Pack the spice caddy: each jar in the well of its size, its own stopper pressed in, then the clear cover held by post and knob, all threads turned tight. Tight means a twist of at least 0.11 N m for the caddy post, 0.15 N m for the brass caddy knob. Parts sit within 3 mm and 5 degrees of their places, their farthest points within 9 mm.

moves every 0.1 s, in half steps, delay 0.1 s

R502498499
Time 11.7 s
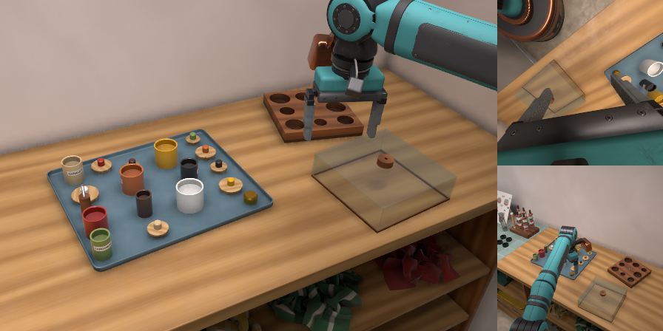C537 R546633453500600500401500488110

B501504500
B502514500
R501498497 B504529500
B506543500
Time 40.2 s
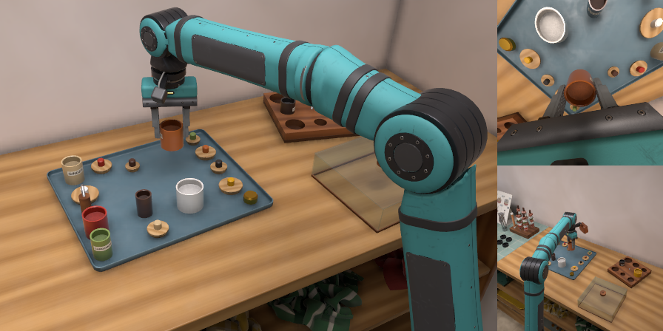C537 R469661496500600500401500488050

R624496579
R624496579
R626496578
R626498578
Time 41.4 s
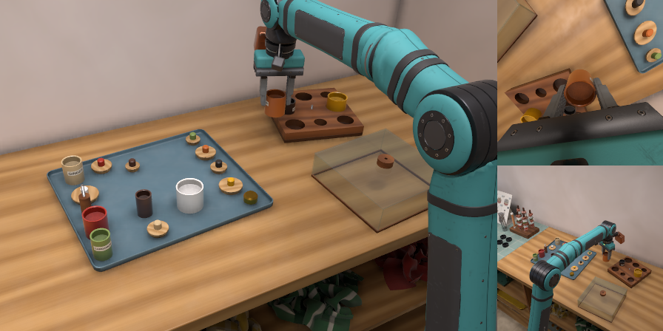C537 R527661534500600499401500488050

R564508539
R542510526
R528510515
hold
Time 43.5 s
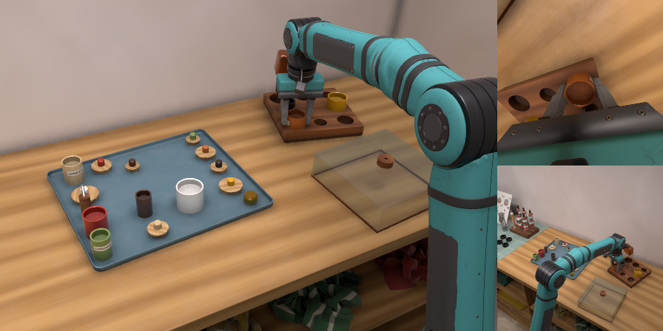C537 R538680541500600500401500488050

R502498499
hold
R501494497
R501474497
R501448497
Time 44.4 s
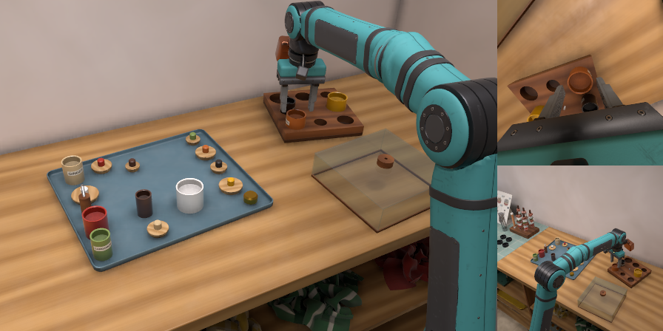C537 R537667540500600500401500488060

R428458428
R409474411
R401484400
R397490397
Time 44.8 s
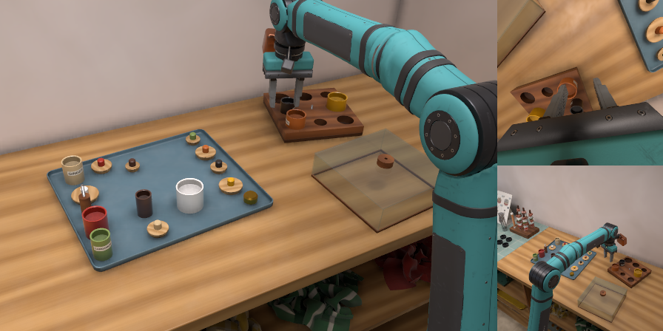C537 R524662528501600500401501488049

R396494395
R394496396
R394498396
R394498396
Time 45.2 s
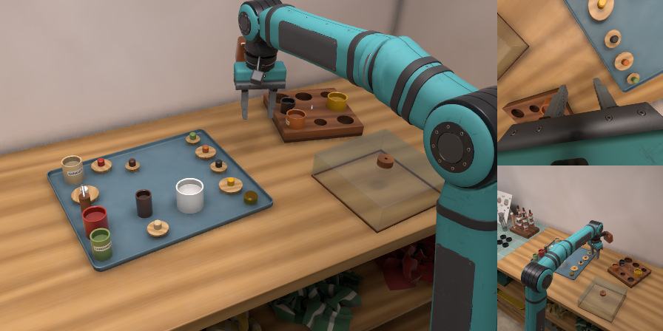C537 R509661514501600500401501488049

R396498395
R394498396
R394498396
R394496396
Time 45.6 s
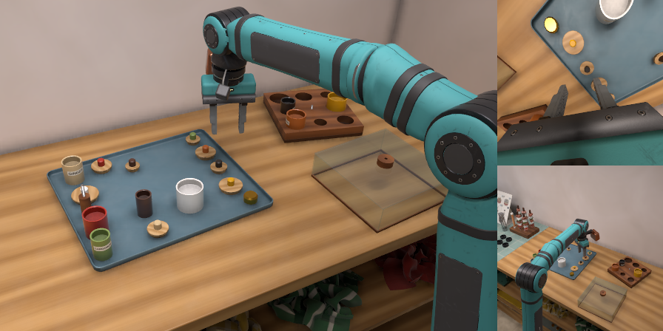C537 R492662497501600500401501488049

R396496395
R396496395
R396498395499500503500
R395500398
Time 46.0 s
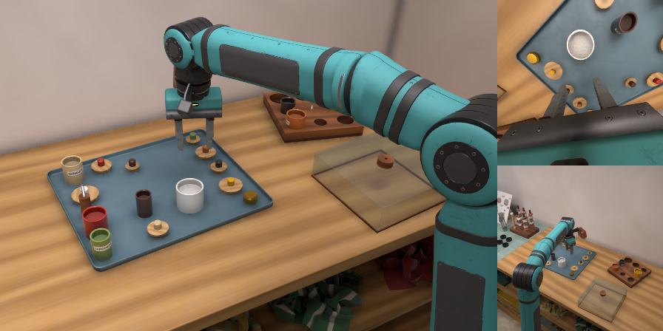C537 R473662478501600500401501488049

R396508400
R401518404
R420532420
R444542441
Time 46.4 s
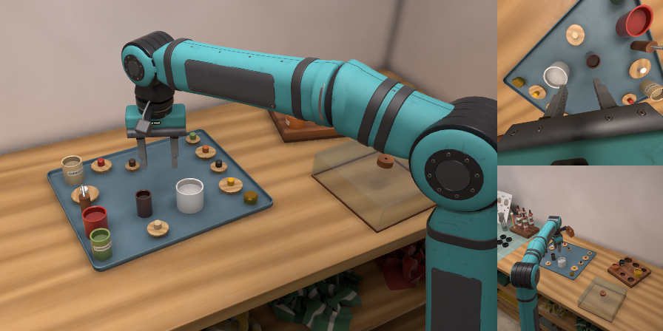C537 R458663465500600500401500488049

R469540464
R487530482
R496516493
hold
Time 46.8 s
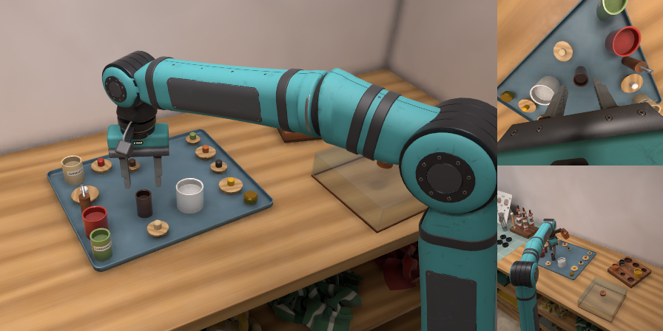C537 R453670459500600500401500488049

hold
hold
hold
R501524497
R499550498
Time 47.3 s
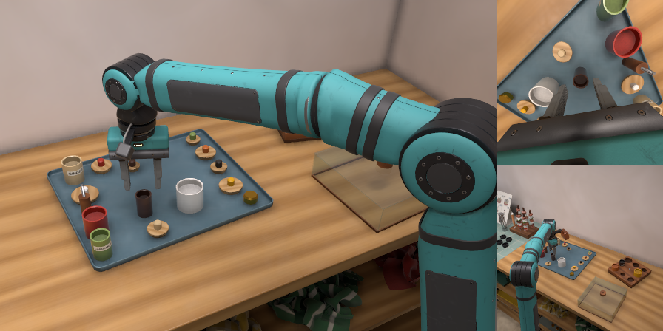C537 R453671459500600500401500488049

R499566498
R502560499
R502538499
R504518498
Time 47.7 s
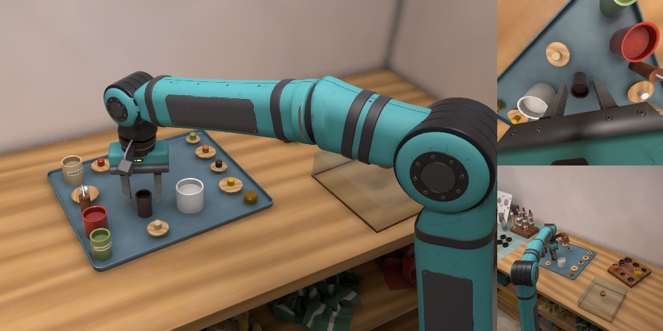C537 R452680459500600500401500488049

hold
R502500499500500500460
R502498499500500500460
R502498499500500500460
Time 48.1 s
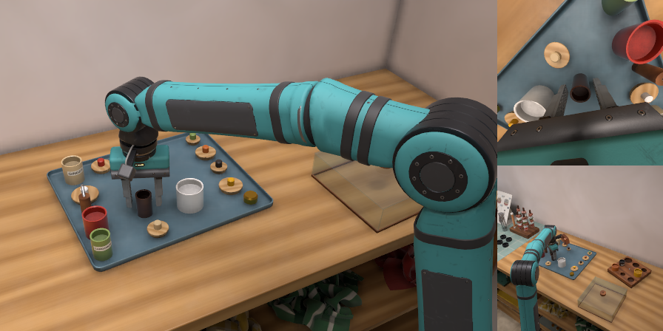C537 R452682459500600500401500488037

R502496499500500500468
R502494499
R502474499
R504448500
R515412508
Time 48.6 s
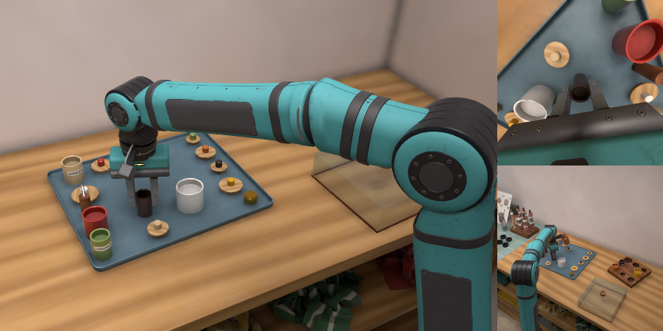C537 R452681459500600500401500488032

R530390519
R555394542
R578416562
R597450579
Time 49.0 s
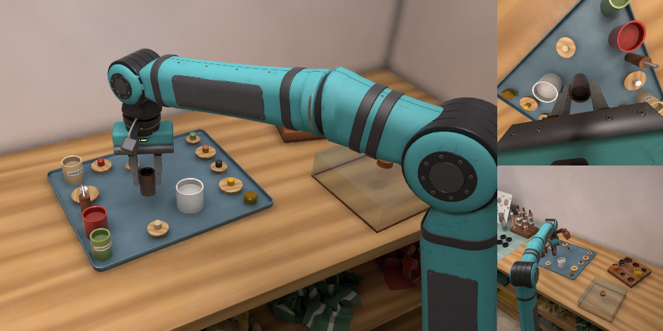C537 R456667462500600500401500488032

R608474587
R612488589
R614494590
R615496592
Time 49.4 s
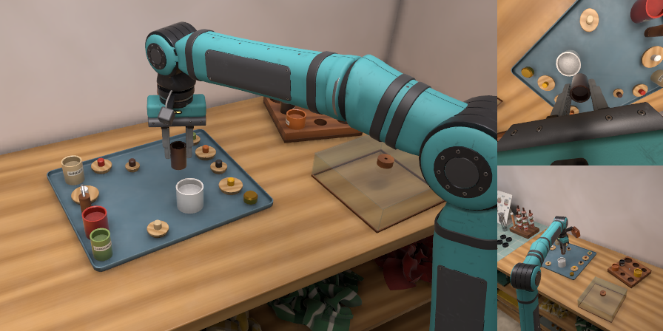C537 R472661475500600499401500488032

R615498592
R615498592
R615498592
R615498592
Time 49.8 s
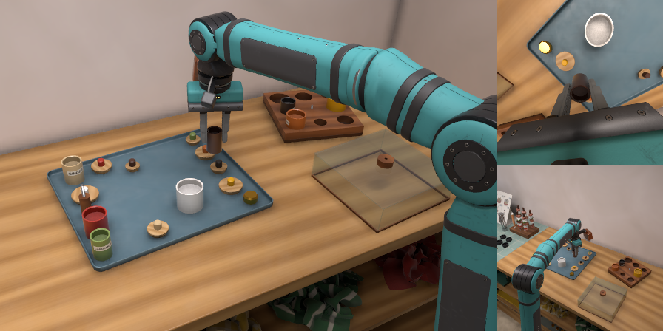C537 R490661490500600499401500488032

R615498592
R615498592
R615498592
R614498593
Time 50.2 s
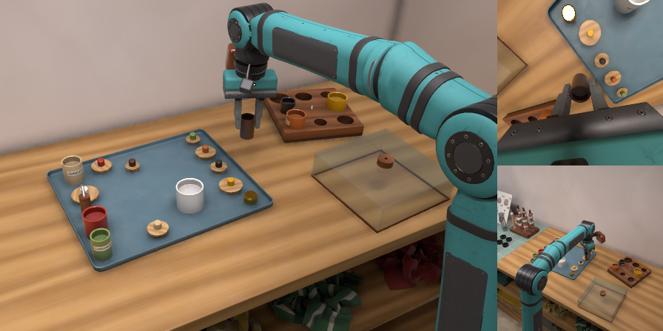C537 R508661505500600499401500488032

R614496593
R615496592
R615496592
R614498590
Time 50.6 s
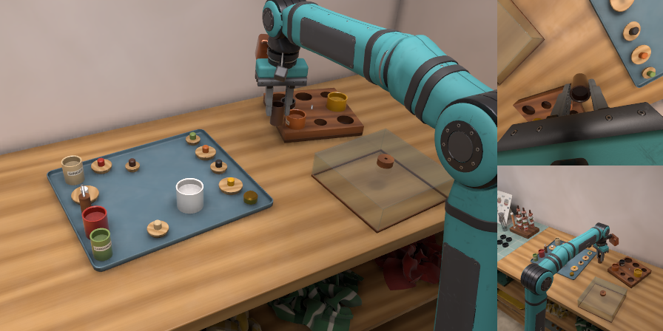C537 R526661521500600499401500488032

R612498589
R603500580
R590502573
R574506559
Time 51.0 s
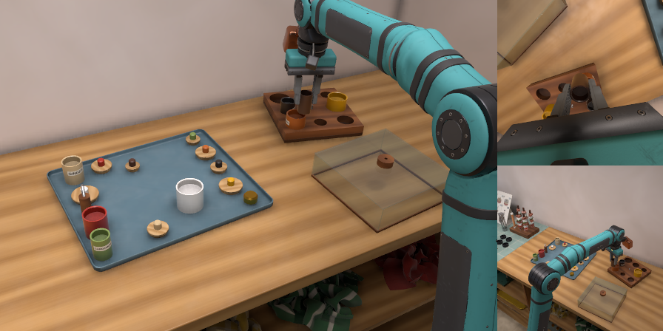C537 R543661535500600499401500488032

R558508545
R539510530
R524510517
hold
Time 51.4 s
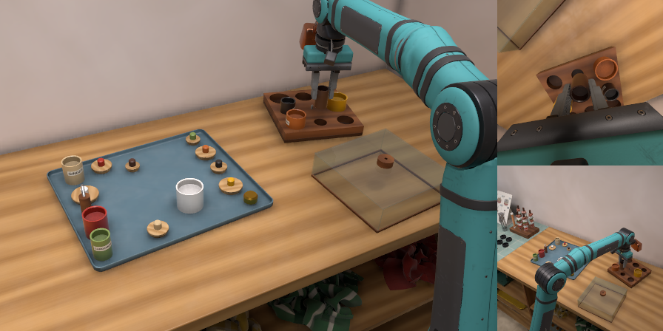C537 R554662544500600500401500488032

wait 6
R499498498
hold
hold
R501526497
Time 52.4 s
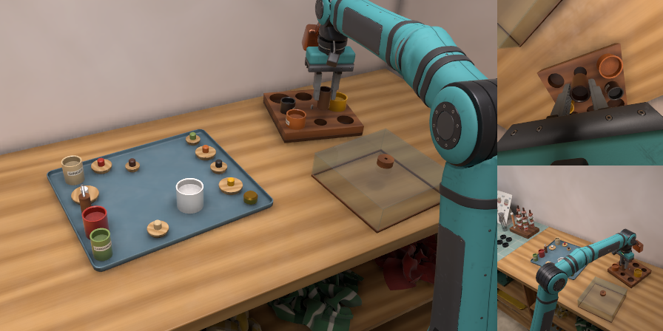C537 R555664545500600500401500488032

R502552499
R502570499
R500570500
R501560497
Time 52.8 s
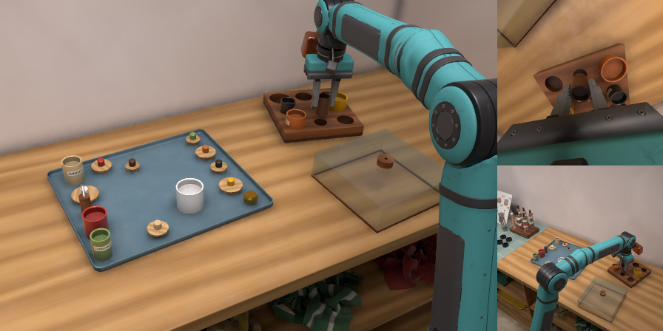C537 R555670545500600500401500488032

R501552497
R501534497
hold
hold
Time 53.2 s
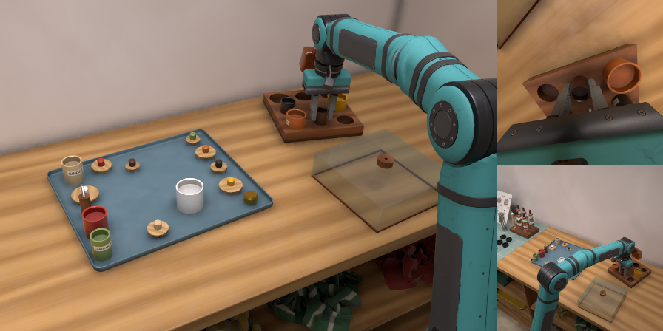C537 R555680545500600500401500488032

hold
R501500497500500500510
hold
hold
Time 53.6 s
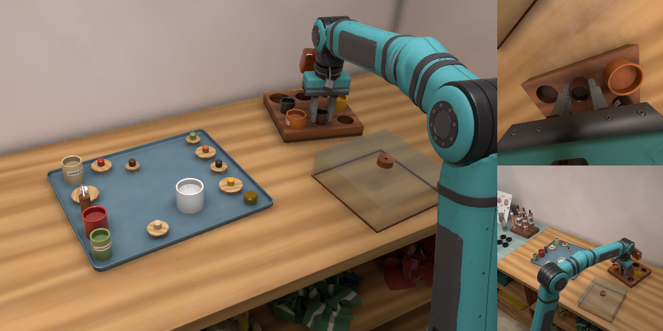C537 R555680545500600500401500488042

hold
R500492500
R500472500
R500448500
R501422497
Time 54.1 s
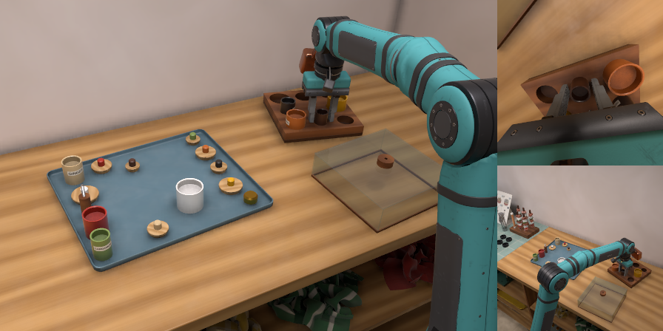C537 R555680545500600500401500488042

R495410494
R470424486
R437446473500502500517
R403470459500504500500
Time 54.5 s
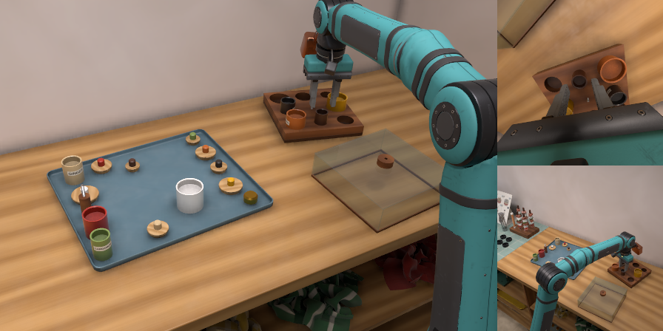C537 R554667545500600500401500488042

R381482450500508500500
R369490445500510500500
R364494443500512500500
R363496441500514500500
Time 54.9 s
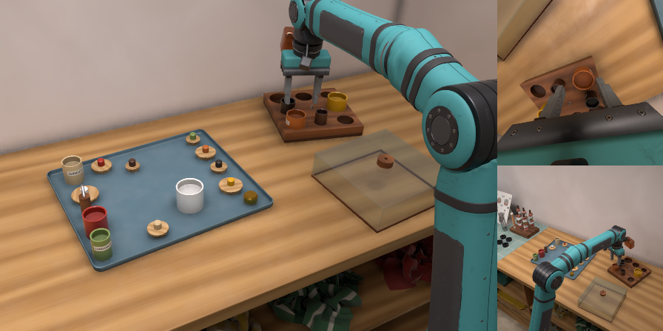C537 R537664538500600500400500492059

R363496441501514502500
R363496441499514503500
R364496443499512503500
R364498443498512501500
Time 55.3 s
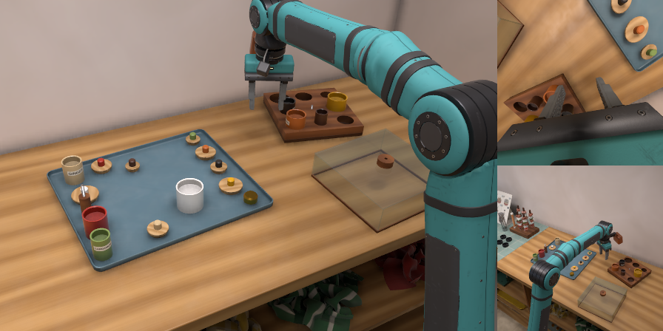C537 R515663529501600500400501499059

R364498443500512500500
R364498443500514500500
R364498443501514502500
R364496443499514503500
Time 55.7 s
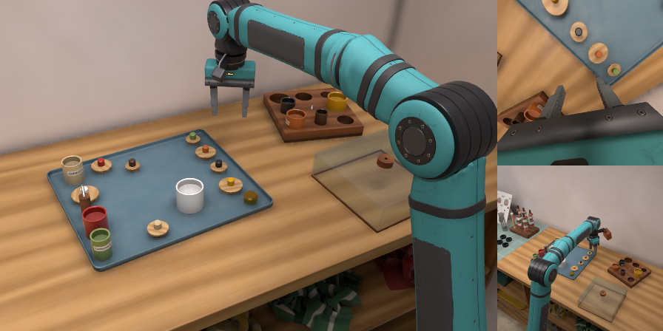C537 R490664519501600500400501507059

R363496441499514503500
R363498441499512503500
R363496441501512502500
R364498443500512500500
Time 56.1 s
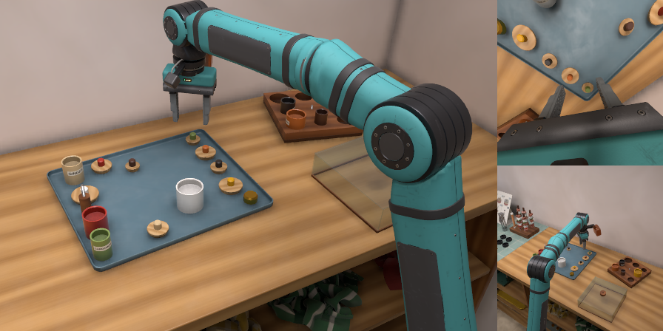C537 R470663511500600500401500514059

R364498443500514500500
R364498443498514501500
R364498443499514503500
R364496443499514503500
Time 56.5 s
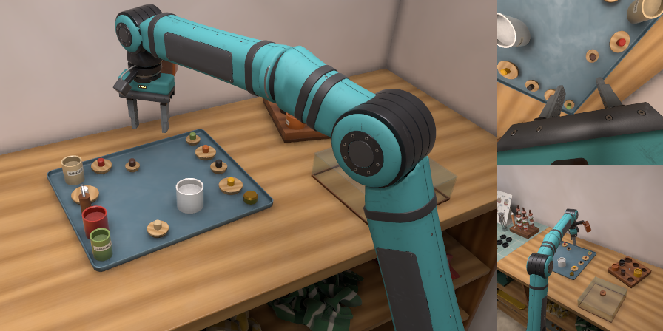C537 R445663501501600500403501522059

R364498443500512500500
R366504442500512500500
R369512445500510500500
R391524452499508503500
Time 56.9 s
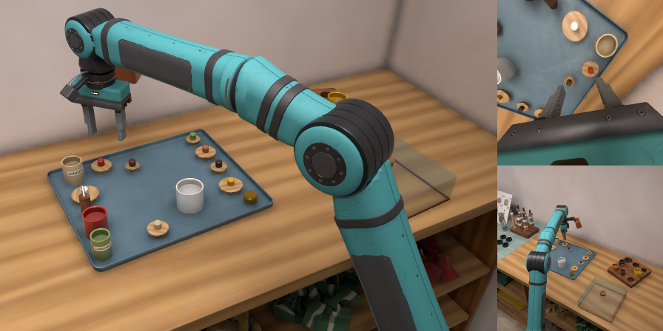C537 R426664493501600500404501528059

R420532464499506503500
R453532477
R479524488
R492514493
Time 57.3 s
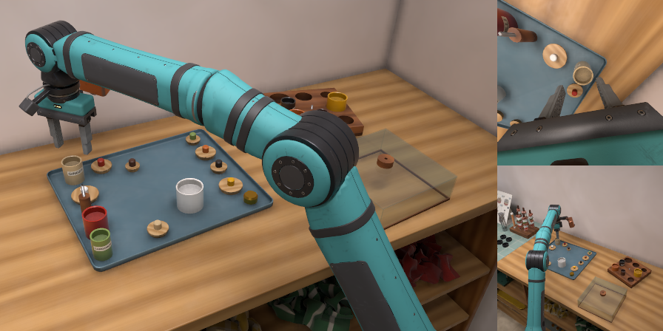C537 R411668486500600500405500532059

R498506496500500500500
hold
hold
hold
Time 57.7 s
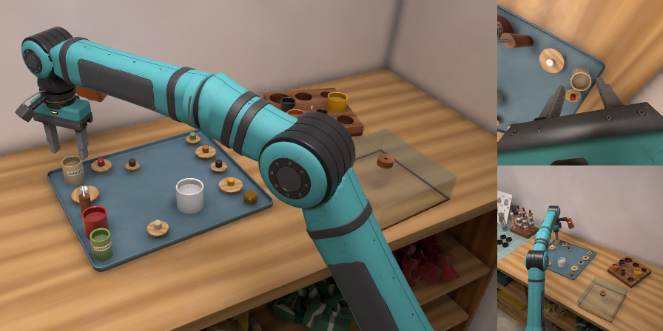C537 R409671486500600500405500532059

hold
hold
R504496500
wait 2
R504496498
hold
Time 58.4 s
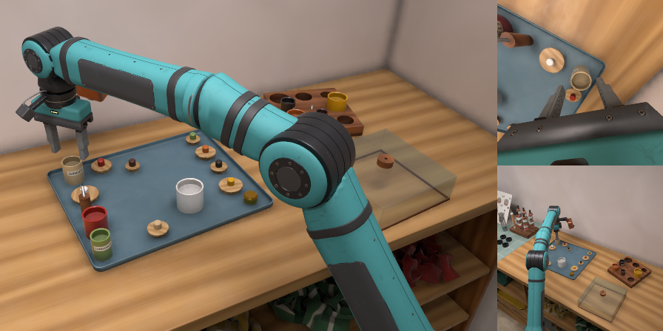C537 R410671486500600500405500532059

hold
R502522499
R500550500
R500564500
R500560500
R502536499
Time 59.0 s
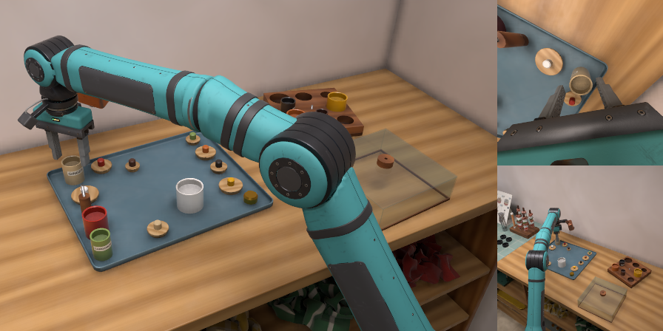C537 R409677486500600500405500532059

hold
hold
R502498499500500500460
R501498497500500500460
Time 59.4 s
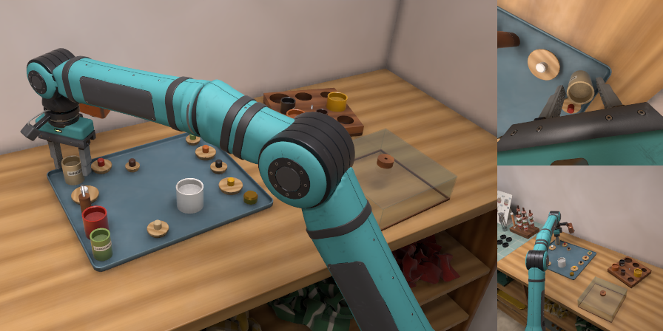C537 R409682486500600500405500532059

R501498497500500500460
R501496497500500500490
R502494499500500500490
R504474498501500502490
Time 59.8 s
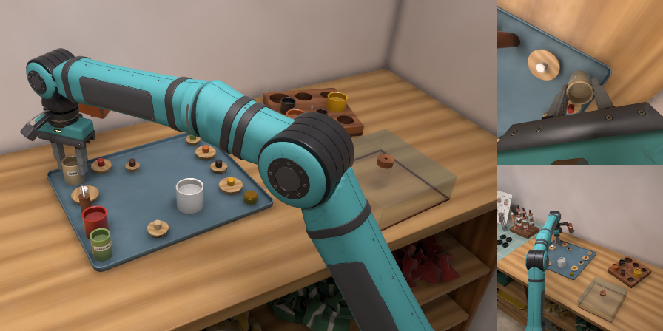C537 R409682486500600500405501532042

R510448502
R529414508
R551396517
R581402529
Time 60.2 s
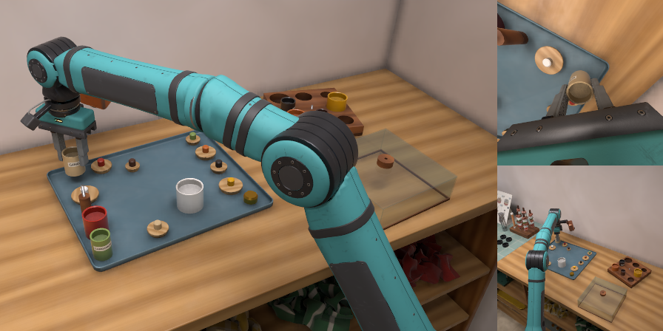C537 R411674487500600500405500532042

R606420538
R626444547
R636466548
R640482551
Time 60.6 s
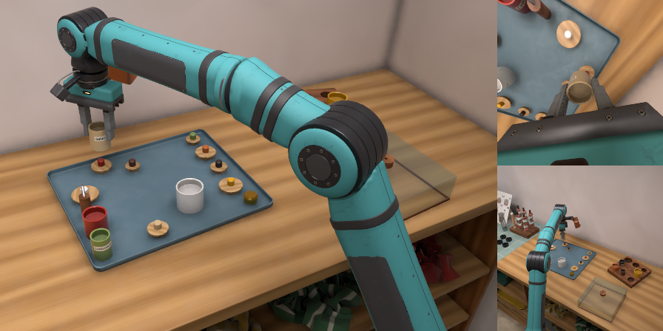C537 R428662493499600500405499532042

R641490550
R641494550
R641496550
R641496550
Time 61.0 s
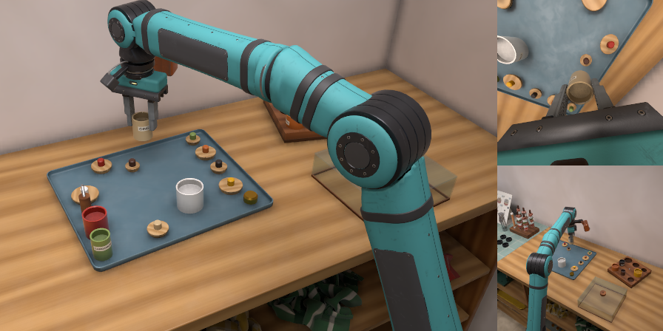C537 R450661502499600500405499532042

R640496551
R640496553
R640496553
R642498552
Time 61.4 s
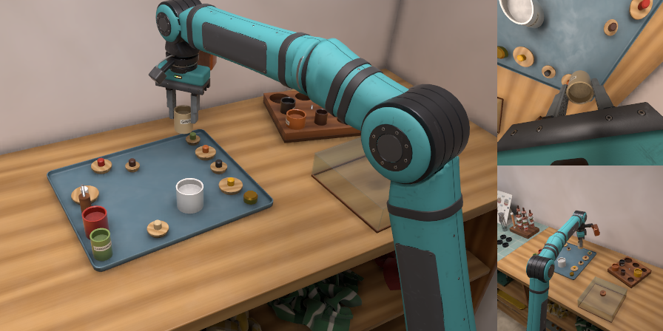C537 R472661510499600500405499532042

R641496550
R641496550
R640496551
R640496551
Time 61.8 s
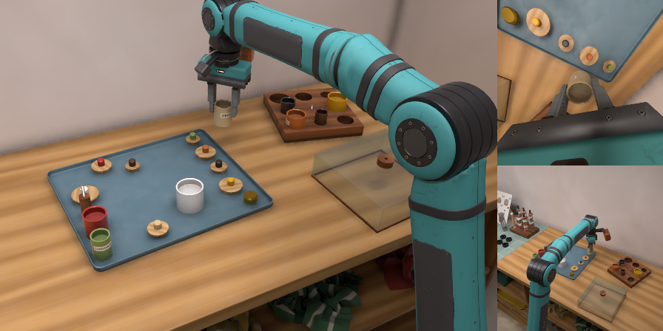C537 R494661519499600500405499532042

R640496551
R641496550
R641496550
R641496550
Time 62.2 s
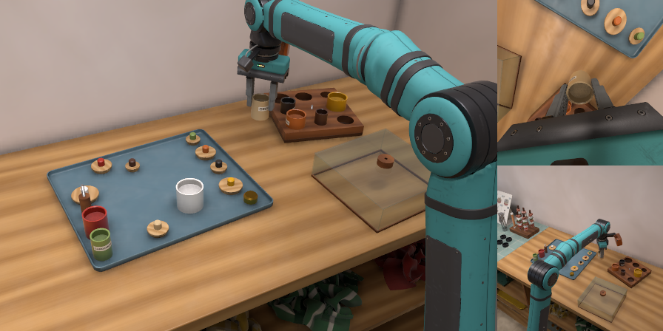C537 R519661529499600500405499532042

R640498551
R640498551
R640498551
R640496551
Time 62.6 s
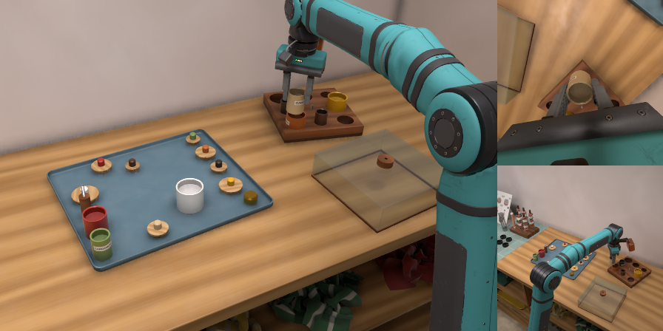C537 R539661536499600500405499532042

R637498550
R628500546
R612502540
R592504532
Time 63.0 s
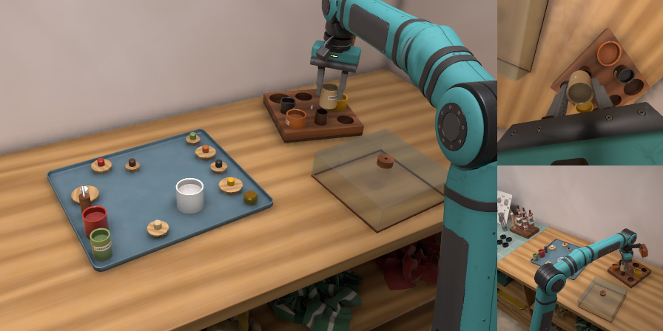C537 R560661544499600500405499532042

R571506525
R548510516
R530512510
hold
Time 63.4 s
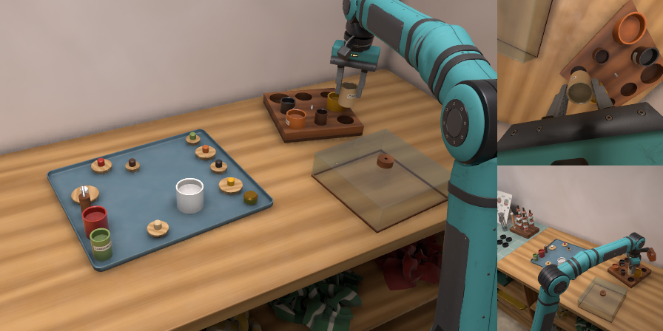C537 R571662549499600500405499532042

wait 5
R499498498
hold
hold
R499526498
R499552498
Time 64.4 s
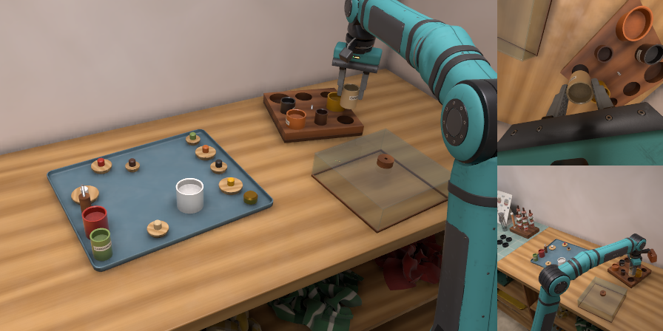C537 R572664549500600500405500532042

R497572499
R499572498
R499562498
R500550496
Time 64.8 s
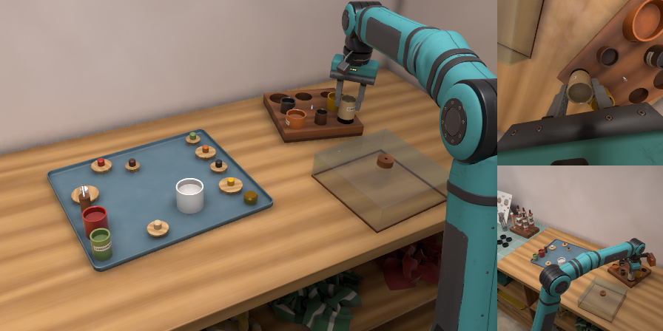C537 R572675549500600500405500532042

R499534498
hold
hold
R499502498500500500500
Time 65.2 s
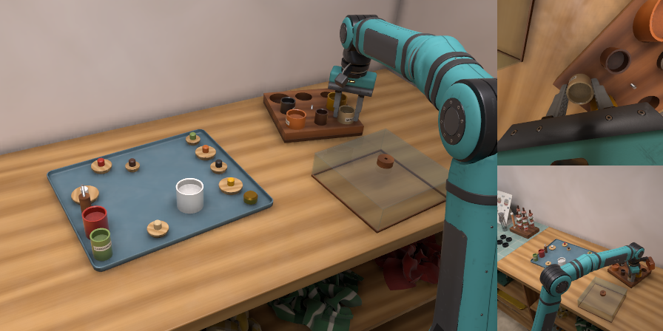C537 R572680549500600500405500532042

hold
hold
R499502498500500500510
hold
hold
